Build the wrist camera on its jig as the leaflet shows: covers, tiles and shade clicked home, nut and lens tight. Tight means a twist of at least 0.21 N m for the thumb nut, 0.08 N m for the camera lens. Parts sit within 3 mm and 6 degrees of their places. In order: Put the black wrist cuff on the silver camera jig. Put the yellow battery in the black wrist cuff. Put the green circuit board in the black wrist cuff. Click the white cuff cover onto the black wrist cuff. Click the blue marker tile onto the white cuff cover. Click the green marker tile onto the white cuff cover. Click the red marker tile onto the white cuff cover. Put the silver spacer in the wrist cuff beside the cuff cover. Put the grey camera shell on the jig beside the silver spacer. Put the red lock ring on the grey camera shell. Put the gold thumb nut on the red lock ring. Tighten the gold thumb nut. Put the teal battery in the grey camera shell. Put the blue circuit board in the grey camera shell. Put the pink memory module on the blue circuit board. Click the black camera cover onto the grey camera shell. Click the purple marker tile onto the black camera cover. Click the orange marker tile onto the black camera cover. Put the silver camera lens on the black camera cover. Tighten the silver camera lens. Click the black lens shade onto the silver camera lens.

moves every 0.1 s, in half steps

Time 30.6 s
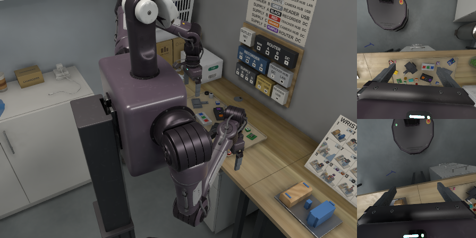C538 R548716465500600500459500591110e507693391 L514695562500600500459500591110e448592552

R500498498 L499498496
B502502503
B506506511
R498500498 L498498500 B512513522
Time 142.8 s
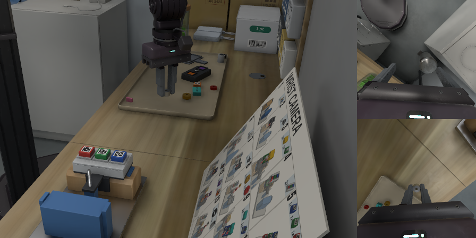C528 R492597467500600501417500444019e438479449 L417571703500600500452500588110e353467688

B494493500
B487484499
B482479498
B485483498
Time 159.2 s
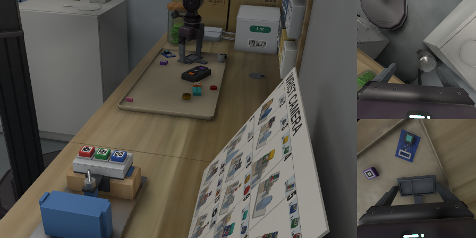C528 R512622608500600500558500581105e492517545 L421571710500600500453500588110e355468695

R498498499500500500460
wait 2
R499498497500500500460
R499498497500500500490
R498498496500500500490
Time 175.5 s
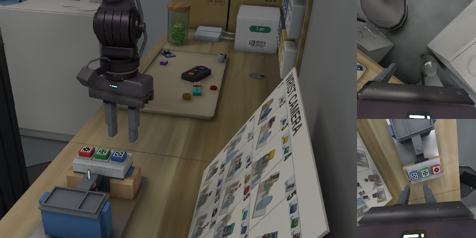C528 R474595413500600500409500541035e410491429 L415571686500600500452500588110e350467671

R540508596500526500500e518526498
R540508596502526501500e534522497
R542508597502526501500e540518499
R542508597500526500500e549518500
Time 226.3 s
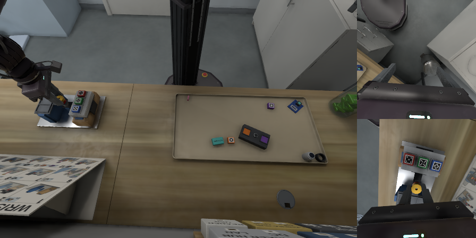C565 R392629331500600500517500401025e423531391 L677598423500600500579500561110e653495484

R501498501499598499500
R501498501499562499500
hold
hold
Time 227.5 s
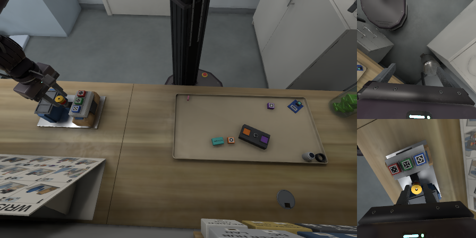C565 R393629331500600500470500405036e424535392 L677598423500600500579500561110e653495484

hold
R499498504500498500500
R497498503500486500500
R499498501500468500500
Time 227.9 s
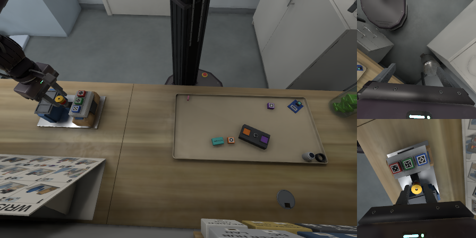C565 R393628331500600500478500403036e424534392 L678598423500600500579500561110e653495484

R499498501500436500500
R501500501500410500500
R501500501500398500500e498476493
R501498501499396499500
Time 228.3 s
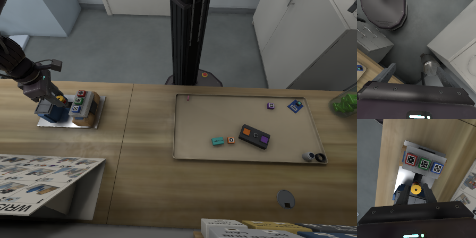C565 R393629331500600500534500406036e423529391 L678598423500600500579500561110e653495484

R500498503499398499500
R499498504499398501500
R500498503499396501500
R500498503500396500500
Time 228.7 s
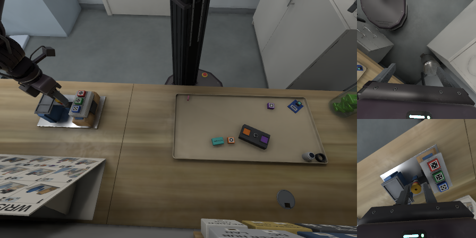C565 R393628331500600500594500467036e423522388 L677598423500600500579500561110e653495484

R499498501500398500500
R500500500500398500500
R500500503500398500500
R500498503497396500500e504476484
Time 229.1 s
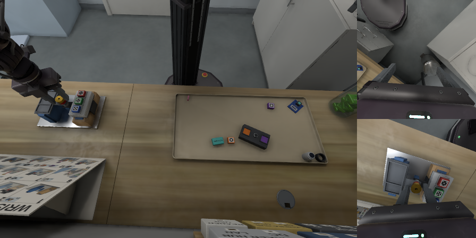C565 R393629331500600501590499543036e423514383 L678598423500600500579500561110e653495484

R500498503497396500500
R500498503499398501500
R501498501500398500500
R501498501500396500500
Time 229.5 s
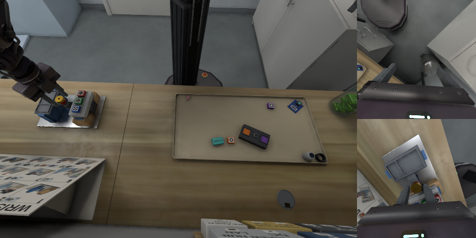C565 R393628331500600500533500594036e425508378 L677598423500600500579500561110e653495484

R499498501499396501500
R499498501499398501500
R500498503499398499500e509484479
R500500503499398499500
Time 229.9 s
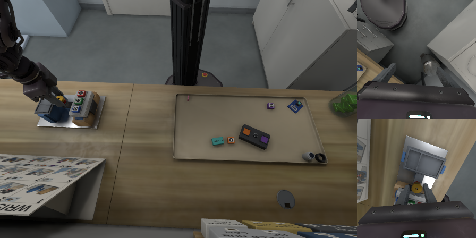C565 R393628331501600500457500590036e427503372 L678598423500600500579500561110e653495484

R500498503500398500500
R500498503499396501500
R501500501497396500500
R500498503500398500500
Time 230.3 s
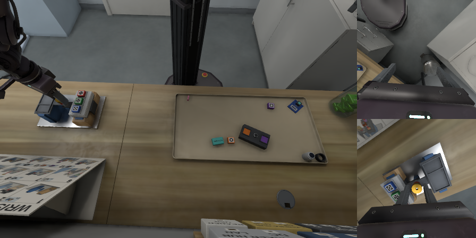C565 R393629331500600500406500533036e430500366 L678598423500600500579500561110e653495484

R500498503500398500500
R500500503499404499500e511496480
R500500500499440499500
R499498501
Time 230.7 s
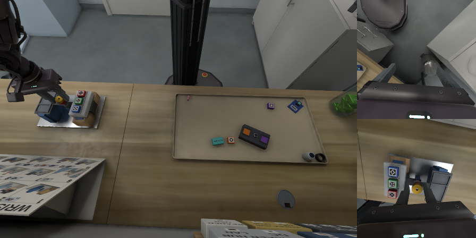C565 R393629331501600500402501478036e433499361 L678598423500600500579500561110e653495484

hold
R500498503500500500464
hold
hold
hold
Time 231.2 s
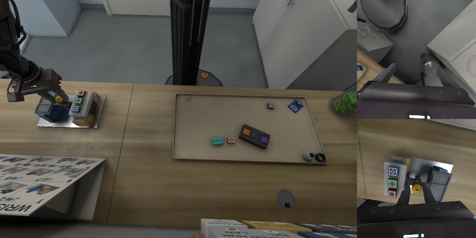C565 R392628331500600500403500478028e433499361 L677598423500600500579500561110e653495484

hold
hold
R503500503500508500500
R503500503500544500500
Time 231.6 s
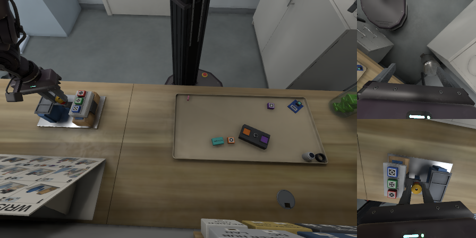C565 R392628331500600500401500484027e433499361 L677598423500600500579500561110e653495484

R503500503500584500500
R503500503500602500500
R503500503500604500500
R503500503500606500500e484514531
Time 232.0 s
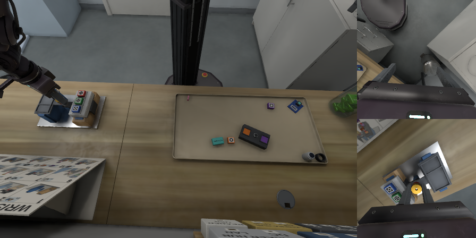C565 R392629331500600500417500556027e430500366 L677598423500600500579500561110e653495484

R503500503500606500500
R503500503501606499500
R503500503501606499500
R503500503500606500500e485526530
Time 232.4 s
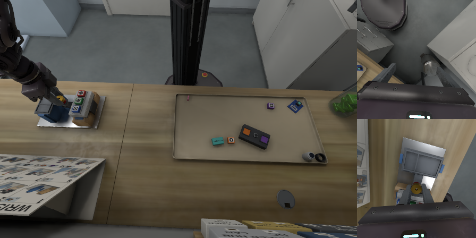C565 R392629331500600500482500598027e427503372 L677598423500600500579500561110e653495484

R503500503500604500500
R504500501501604499500
R504500501500606497500
R504500501499606499500
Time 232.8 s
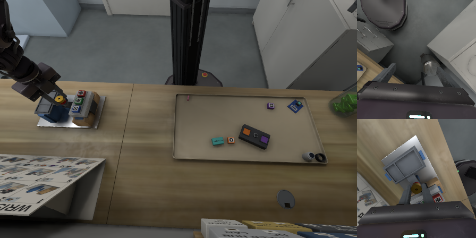C565 R392629331500600500557500582027e425509378 L677598423500600500579500561110e653495484

R503500500500606500500
R503500500501606499500e492536526
R503500500499606499500
R503500500499606499500
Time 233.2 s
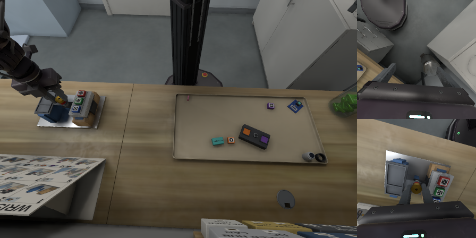C565 R392629331500600500598500517027e423516384 L678598423500600500579500561110e653495484

R501500501499606499500
R501500501499606499500
R501500501500606497500
R501498501500606497500
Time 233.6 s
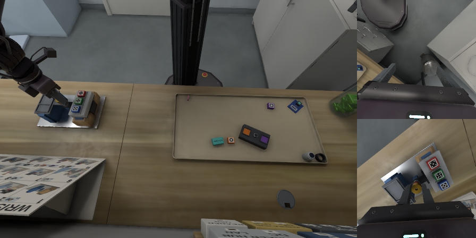C565 R392629331500600500582500443027e423522388 L677598423500600500579500561110e653495484

R501498501500606500500
R501498501500606500500
R501498501499606499500e503542514
R501498501499608499500
